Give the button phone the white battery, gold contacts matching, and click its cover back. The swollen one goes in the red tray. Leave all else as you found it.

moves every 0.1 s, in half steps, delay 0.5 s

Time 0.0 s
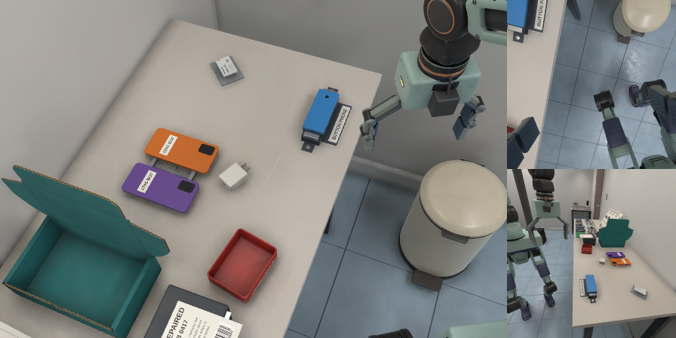C558 R552676375500600500599500512138e593569306

hold
B503502500
B512508500
B523516500
B534523500
B541528501
B545531501
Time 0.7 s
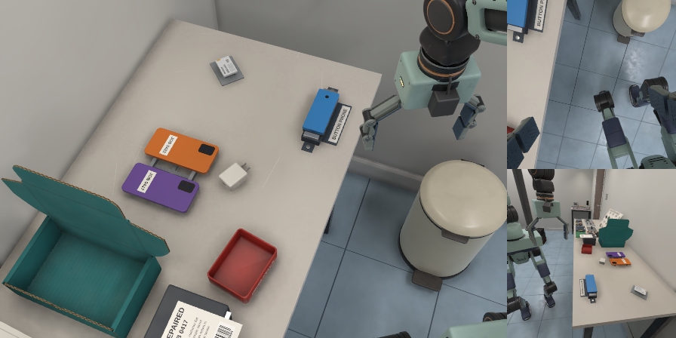C558 R552676375500600500599500512138e593569306

B545531500
B542529500
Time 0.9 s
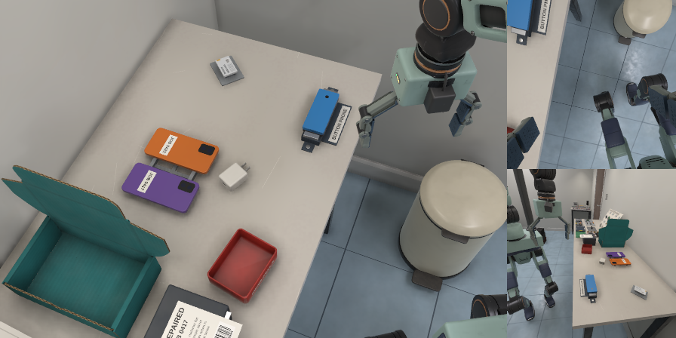C558 R550676377500600500599500512138e591569308

B536524500
B527518500
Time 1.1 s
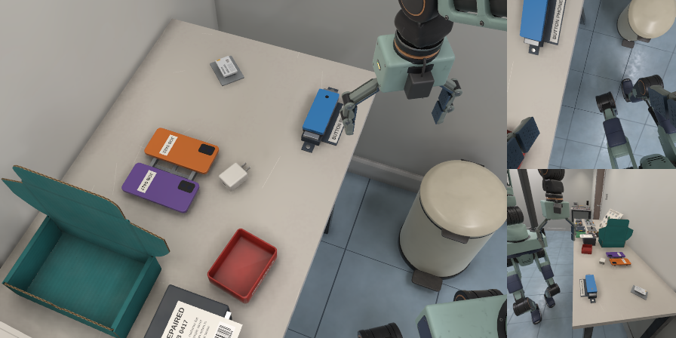C558 R543676385500600500599500512138e586569314

B515511500
hold
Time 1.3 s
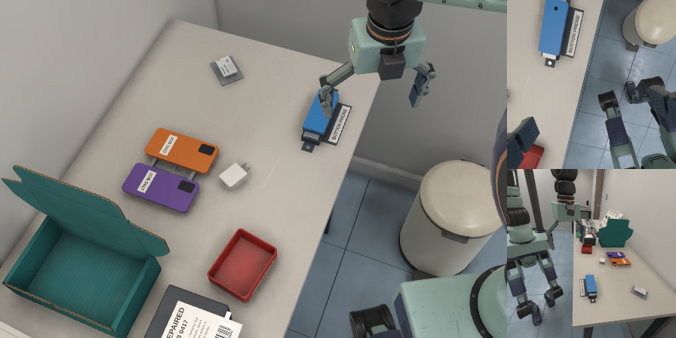C558 R537676392500600500599500512138e578569323

hold
hold
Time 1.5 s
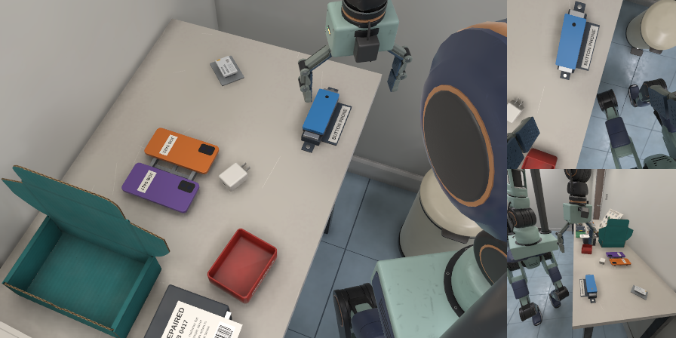C558 R527677403500600500599500512138e570569332

hold
hold
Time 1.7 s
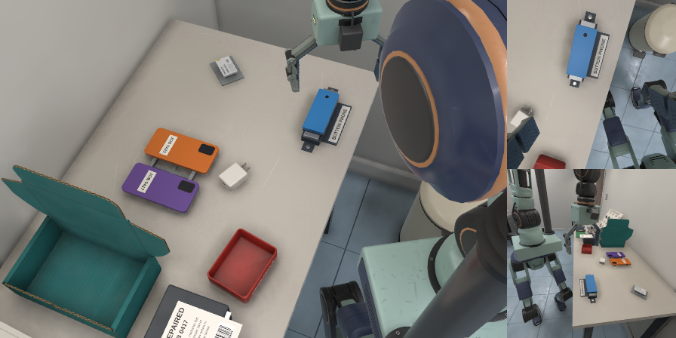C558 R523677408500600499599500512138e565569338

hold
R497524514500512500460
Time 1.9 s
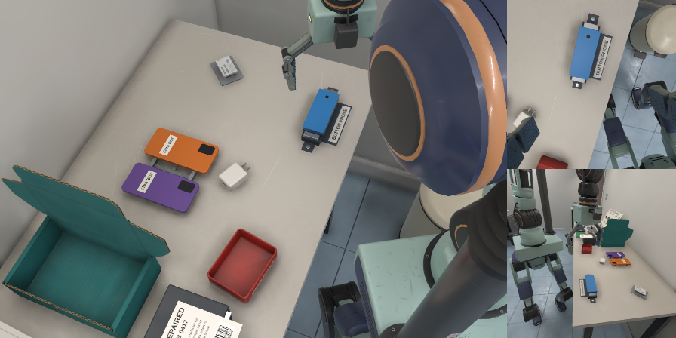C558 R522677408500600499599500512138e563569340

R495552531500526500460
R492574546500540500460
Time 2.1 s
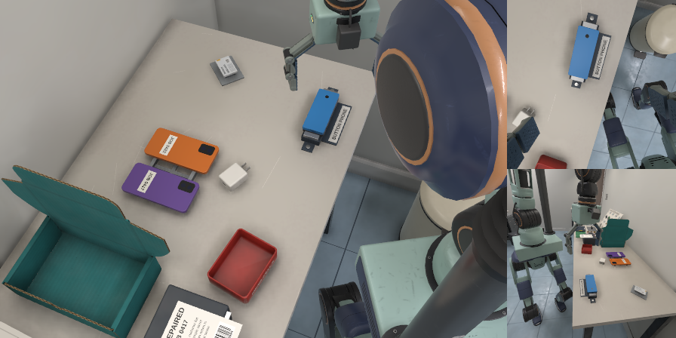C558 R523676407500600500599500512138e564569339

R491584552500550500460
R491588547502550501460
R493586539502544501460
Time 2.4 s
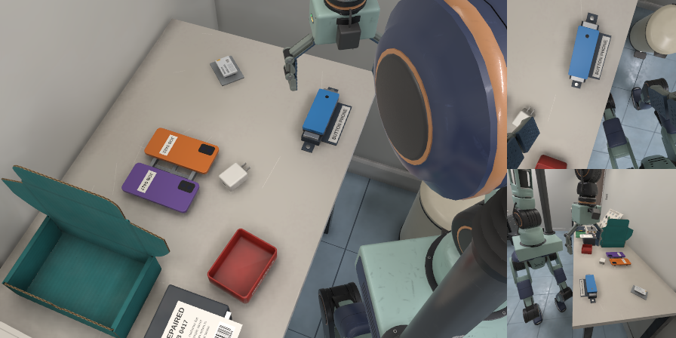C558 R523676407500600500599500512138e564569339

R496570525502528501473
R498550513502512501500
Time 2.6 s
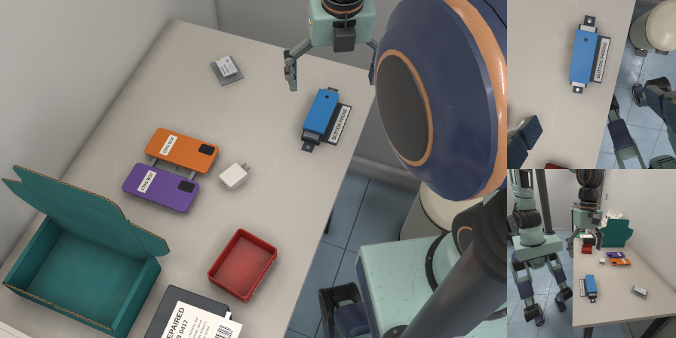C558 R522682411500600500600500502127e562570344

R499526502
hold
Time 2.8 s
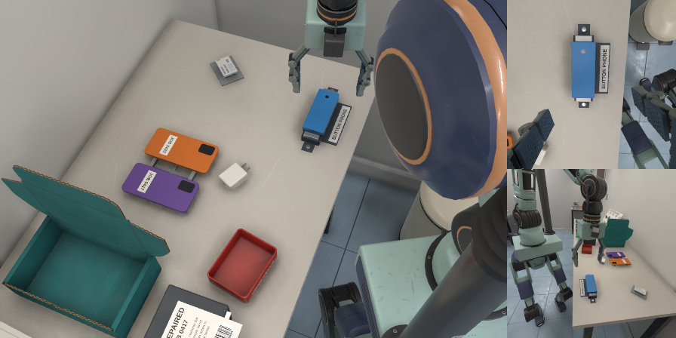C558 R521691416500600499599500483099e557573352

R500500500
hold
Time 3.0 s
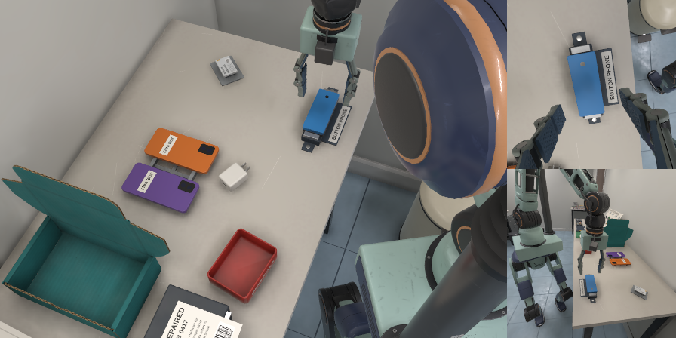C558 R521701421500600499594500467070e553577360

R500502500
R500512500
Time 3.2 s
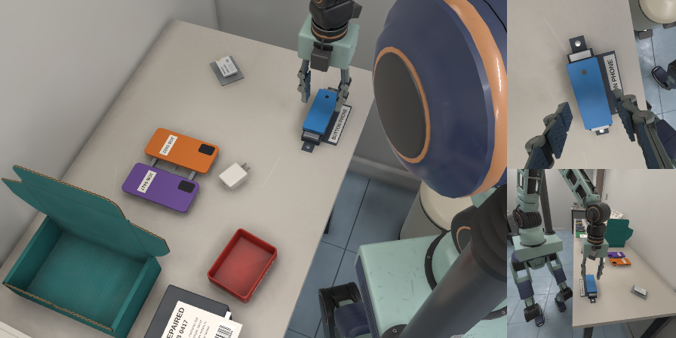C558 R520707422500600499592500462058e551579363

R499524502
R501526503
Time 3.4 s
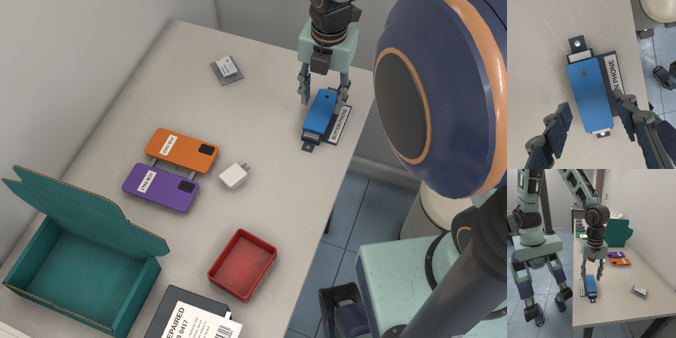C558 R520708422500600500592500462058e551579364

R502520501
R501512498
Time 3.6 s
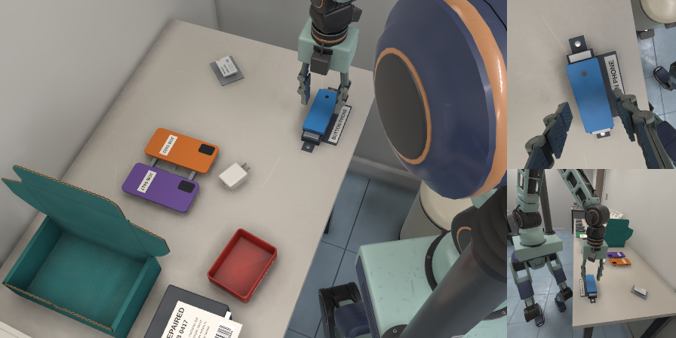C558 R520708422500600500592500462058e551579364

R498508499
hold
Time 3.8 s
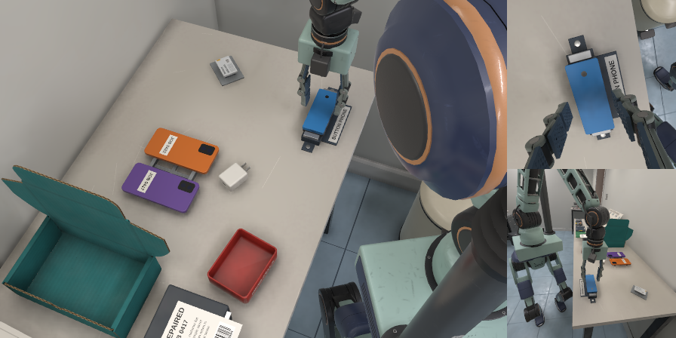C558 R520710422500600500592500462058e551580364

R500500500
R500498500501500498478
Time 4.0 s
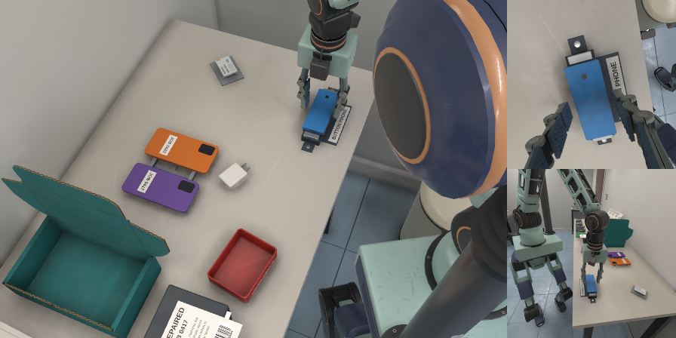C558 R520712423500600500592500462058e550581366

hold
hold
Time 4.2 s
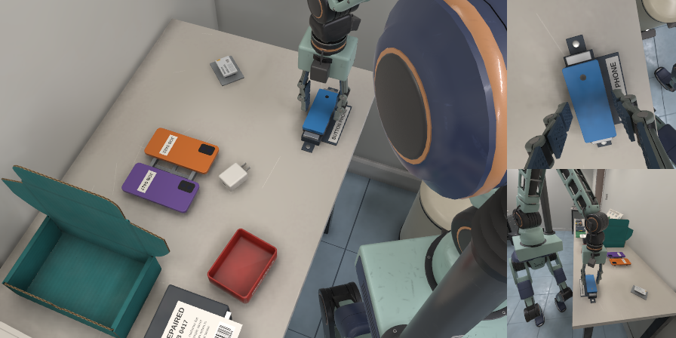C558 R521713423500600500592500462058e549581367

R502500501
hold
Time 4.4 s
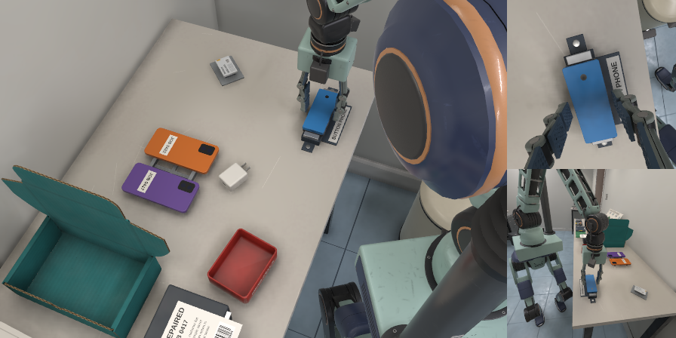C558 R520714422500600500592500462058e549581367

hold
hold
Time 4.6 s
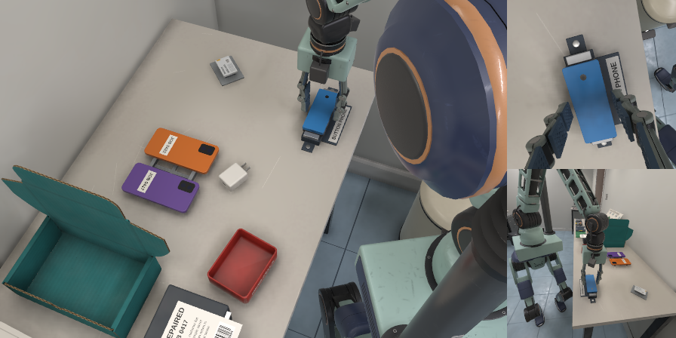C558 R520714422500600500592500462053e549581367

hold
R499478502
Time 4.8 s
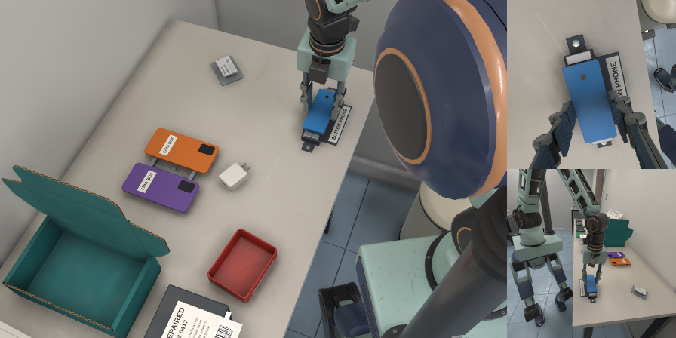C558 R520714422501600500592500462045e549581367

R493458505
R466458518
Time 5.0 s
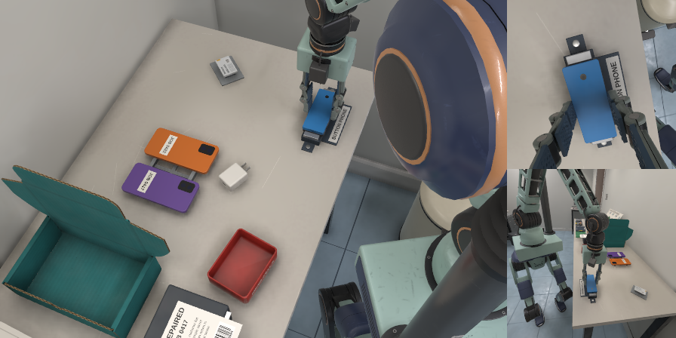C558 R520714422501600500592500462045e549581367

R435476534
R419496544
R419512544
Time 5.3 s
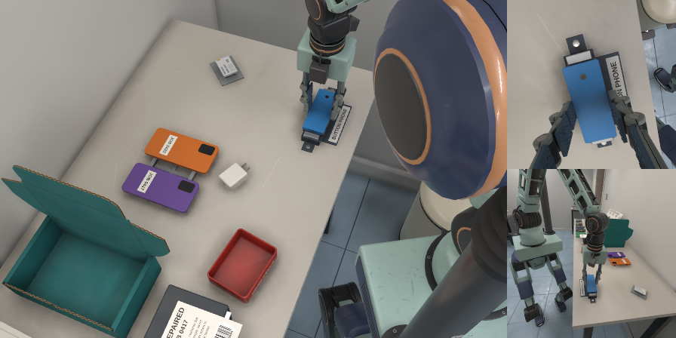C558 R520714422501600500592500462045e549581367

R433538538
R452558527
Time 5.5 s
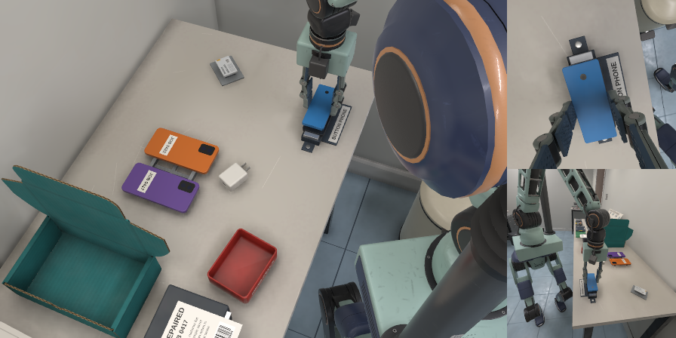C558 R520709423500600500592500462045e550580365

R475558514
R491546504
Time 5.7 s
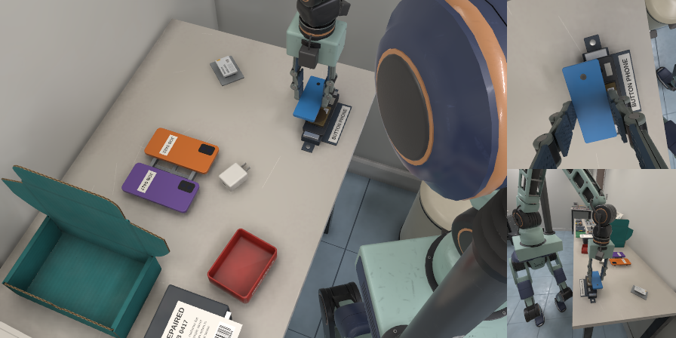C558 R513706427501600500592499462045e547582366

R499526502
R500510500501500503513
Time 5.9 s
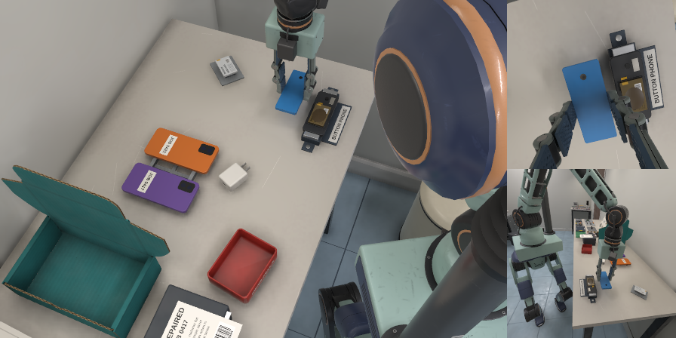C558 R504707431501600500592499462045e542586371

hold
R501504498500500500500
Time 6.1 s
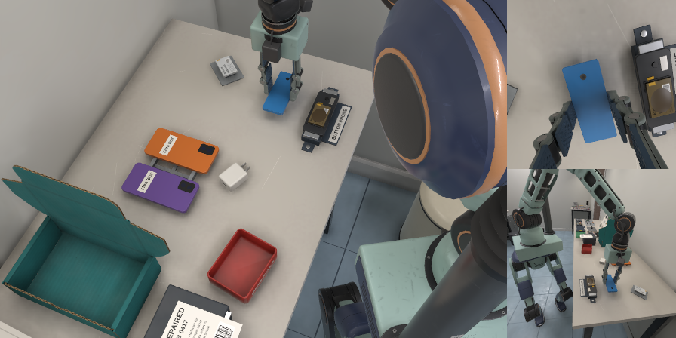C558 R499714435501600499592499462045e537592375

hold
R502500501
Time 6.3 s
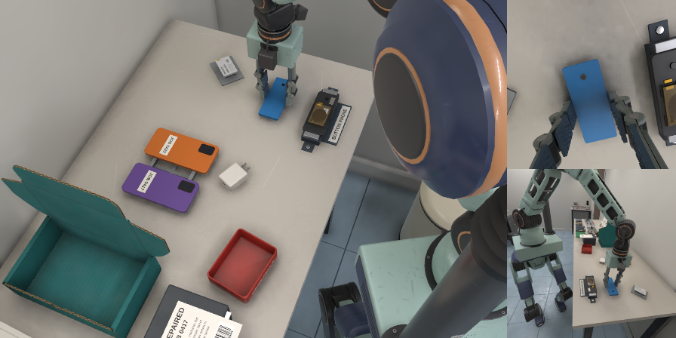C558 R497718435501600500592499462045e535594377

hold
hold
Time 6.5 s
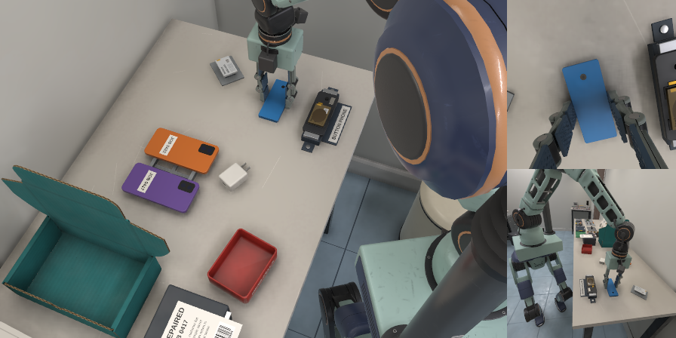C558 R497720435500600500592500462045e536595378

hold
R501474498500500500490
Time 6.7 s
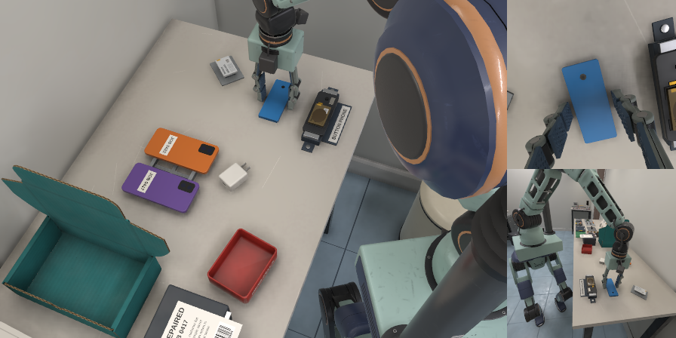C558 R497720435500600500592500462057e536595378

R507448495
R532440476
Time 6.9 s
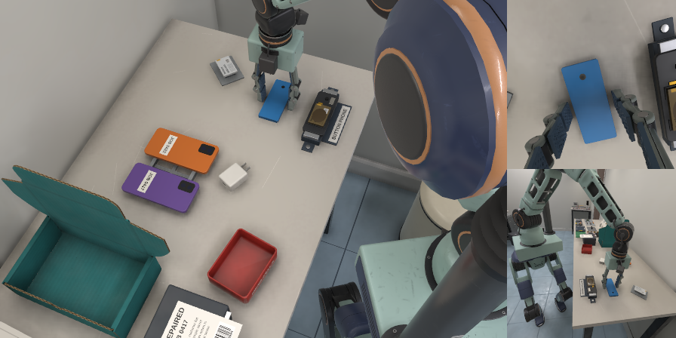C558 R497720435500600500592500462058e535595378

R560450459
R577470447
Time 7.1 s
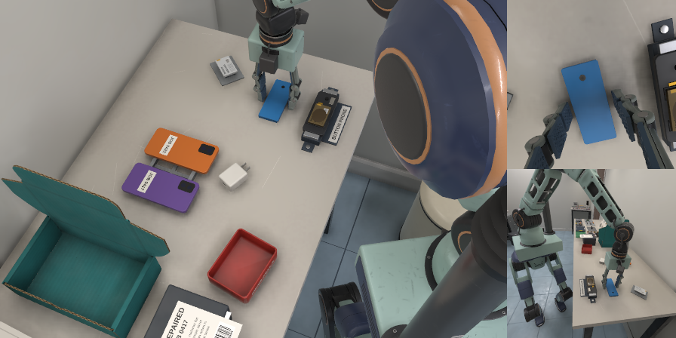C558 R498720435500600500592500462058e536595378

R580492445
R566510455
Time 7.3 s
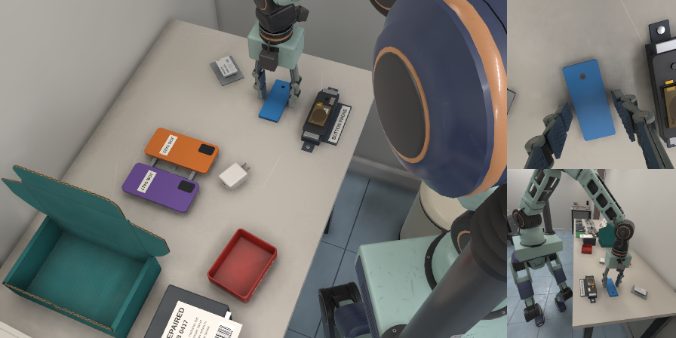C558 R498716435500600500592500462056e536594377

R544516471
R521512486
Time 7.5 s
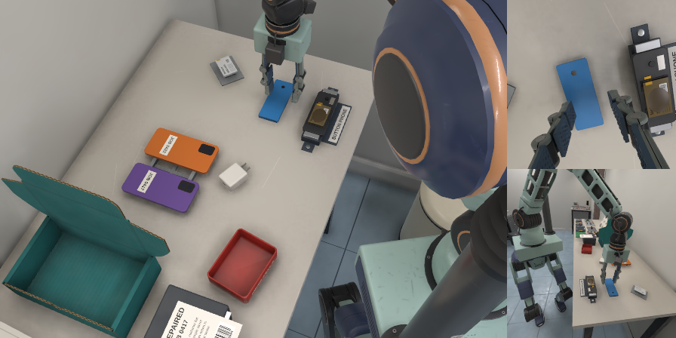C558 R502710432500600501592500462048e539589373

R507504495498500499500
hold
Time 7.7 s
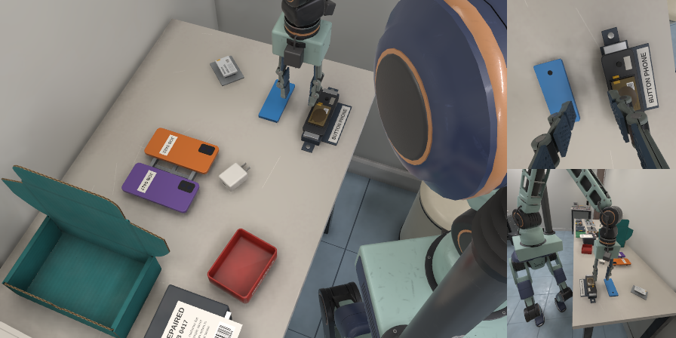C558 R509708427500600501592501462048e545583367

hold
R500508500
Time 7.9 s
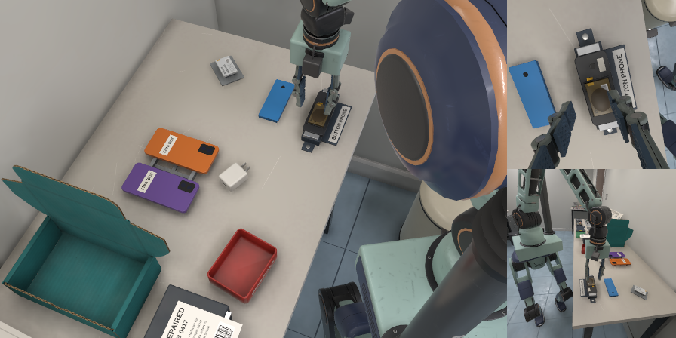C558 R518709421499600501592501462048e549580364

R500516500
R500518500
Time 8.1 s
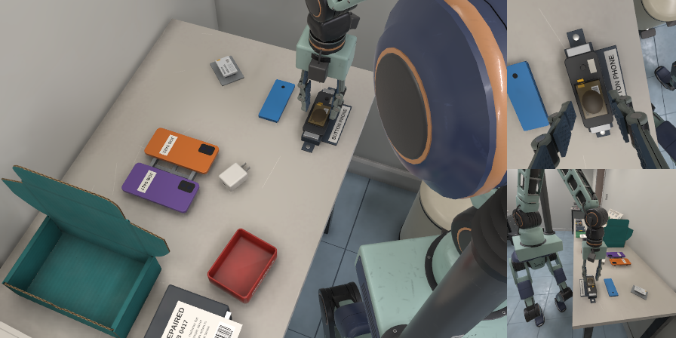C558 R519710420500600501592501462048e550579363

R499514502
R499508502
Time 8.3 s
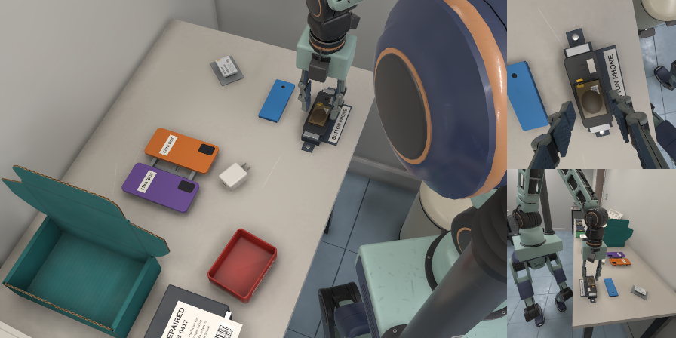C558 R520710420500600500592500462048e550579363

R500506500
hold
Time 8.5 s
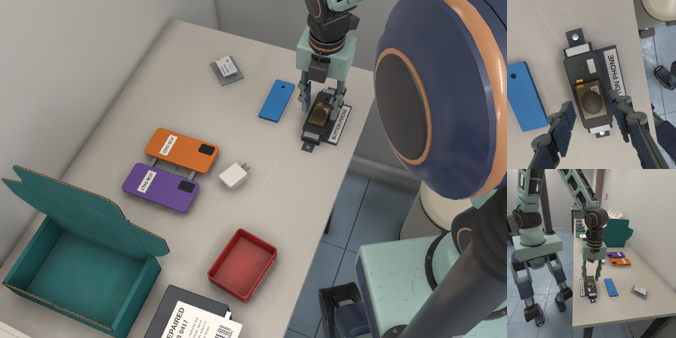C558 R520711420500600500592500462048e550580364

hold
R500500500500500500481
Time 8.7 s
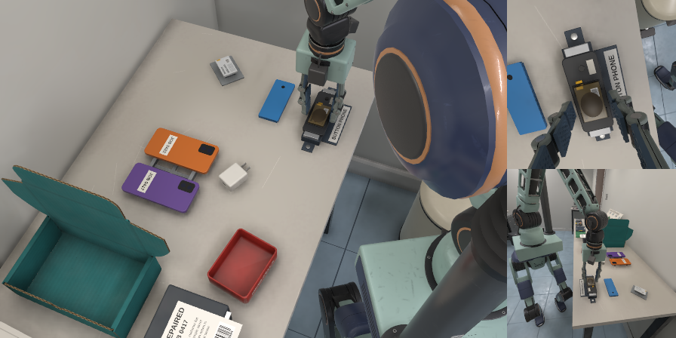C558 R520713420500600500592500462048e549580365

hold
hold
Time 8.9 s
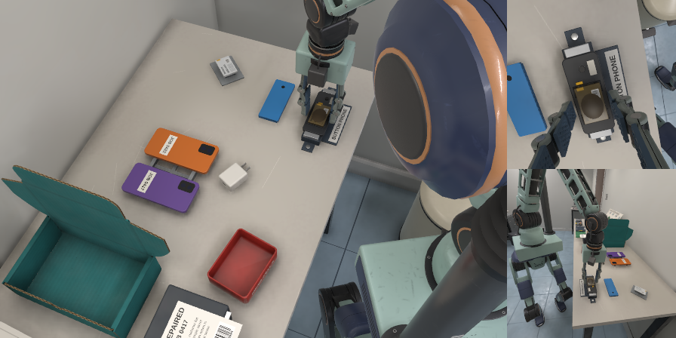C558 R519714420500600500592500462048e549581366

hold
hold
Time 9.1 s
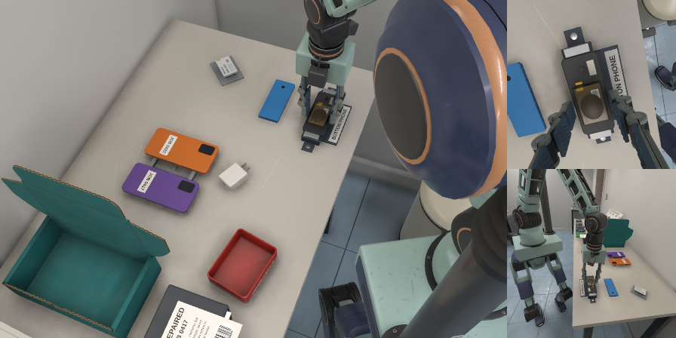C558 R520714420500600500592500462048e549581366

hold
R500500500500500500494
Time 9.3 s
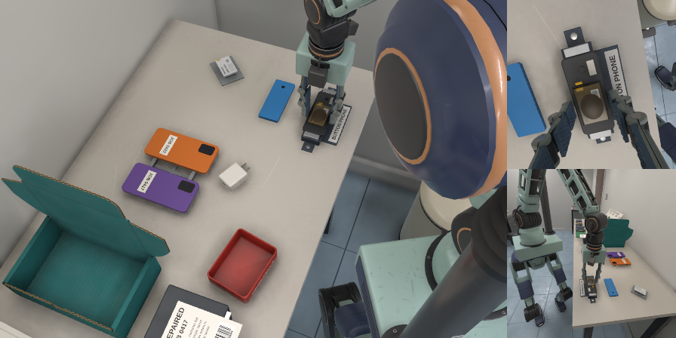C558 R520714420500600500592500462045e549581366

hold
hold
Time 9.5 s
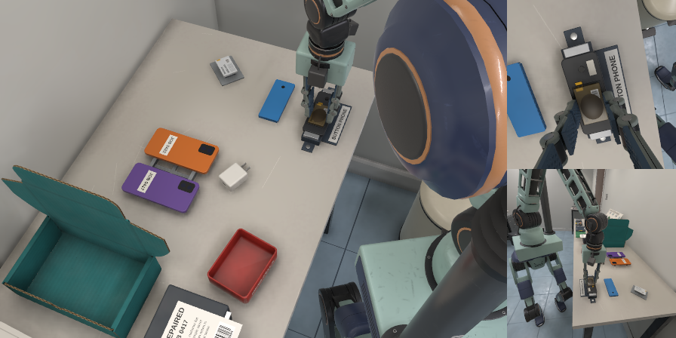C558 R520714420500600500592500462033e549581366

hold
hold
R498474499
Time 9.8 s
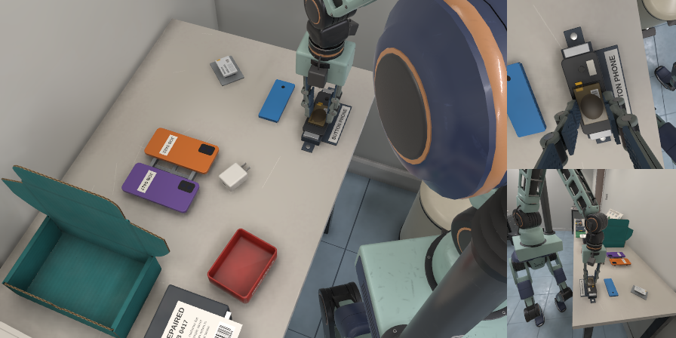C558 R520714420500600500592500462033e549581366

R496448491500496500500
R483430464500484500500
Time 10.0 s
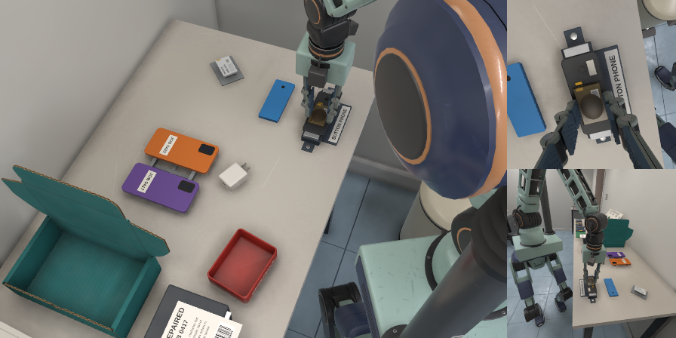C558 R520714420500600500592500462033e549581366

R467438433500474500500
R455460409500466500500
R448486395498460499500
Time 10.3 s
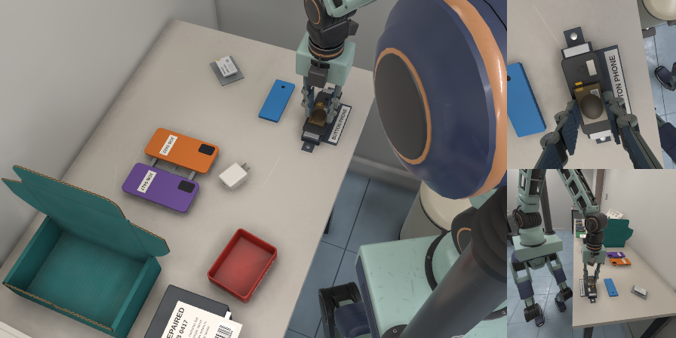C558 R520714420500600500592500462033e549581366

R447498389498458499500
R447500389498458499500
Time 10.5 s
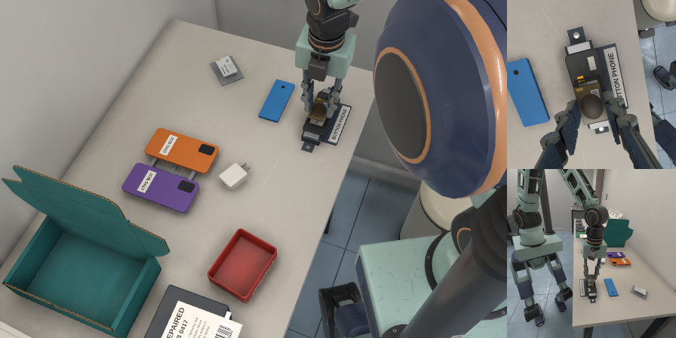C558 R519707419500600500593500464033e550579362

R447500389498454499500
R446502391497454501500
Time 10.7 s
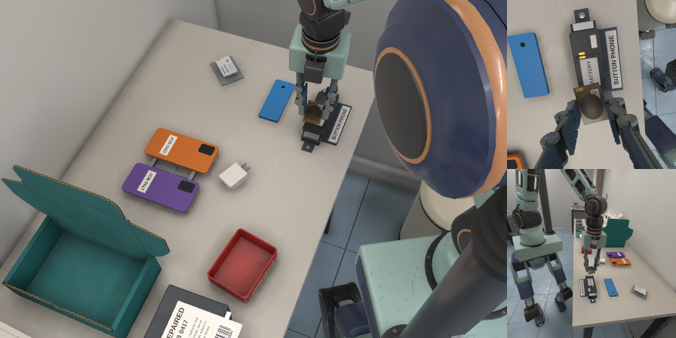C558 R514700410499600501597501475033e553575355

R444500390497456501500
R447500389497456501500
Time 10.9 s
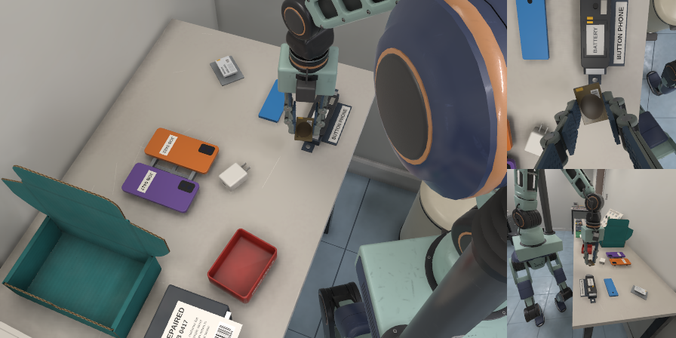C558 R509699398500600501600500491033e554573349

R447500389497456501500
R446502391499460502500
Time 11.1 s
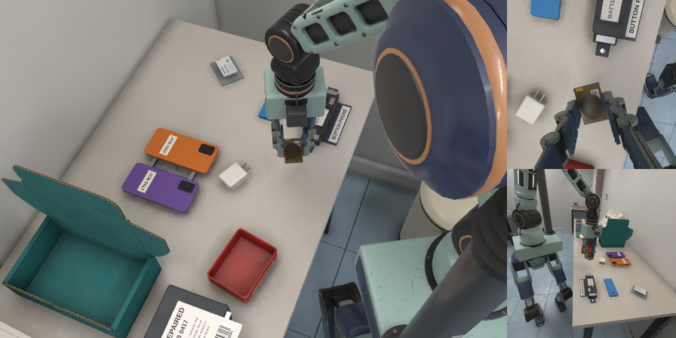C558 R503699386500600501600499508033e554571344

R448514395500464500500
R454526406498468499500
